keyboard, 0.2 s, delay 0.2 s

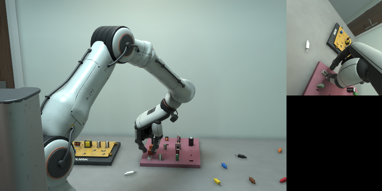R 16 527 1324, 6 97 25, -98 0 22, 0, tips 30 52 178, 29 89 178, 8 57 91, -14 53 83, -30 54 77. Base. Camera 593, -1 23 97, 100 3 0

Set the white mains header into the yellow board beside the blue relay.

> f11
